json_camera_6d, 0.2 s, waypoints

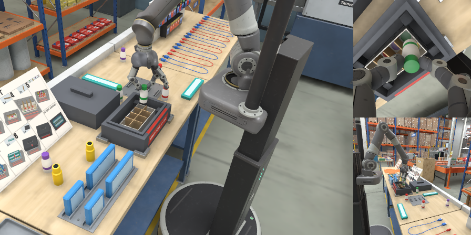R -144 -145 1413, -7 77 63, 92 -20 35, 20, tips 0 -24 175, 30 100 174, 0 20 177, -30 95 176. Base. Camera 965, 12 -78 -61
{"arm": {"position": [-0.144, -0.145, 1.413], "rotation": [-0.394, -0.602, 0.695, 0.916, -0.195, 0.350], "gripper": 0.020, "thumb": [0.000, -0.024, 0.175], "index": [0.030, 0.100, 0.174], "middle": [0.000, 0.020, 0.177], "ring": [-0.030, 0.095, 0.176]}, "base": [0.000, 0.000, 0.000]}

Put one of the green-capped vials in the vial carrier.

{"arm": {"position": [-0.155, -0.134, 1.415], "rotation": [-0.394, -0.601, 0.695, 0.915, -0.187, 0.357], "gripper": 0.005, "thumb": [0.000, -0.015, 0.173], "index": [0.030, 0.095, 0.176], "middle": [0.000, 0.007, 0.173], "ring": [-0.030, 0.095, 0.176]}, "base": [0.000, 0.000, 0.001]}
